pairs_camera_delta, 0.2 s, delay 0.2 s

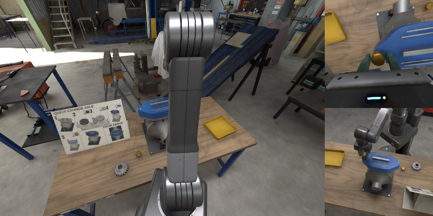R 103 -62 787, 0 74 67, -97 16 -18, 46. Camera 793, 0 -75 -67

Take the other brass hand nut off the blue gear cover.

position x=+0 y=-1 z=+0 rotation rx=-0.1 ry=+41.4 rz=+36.9
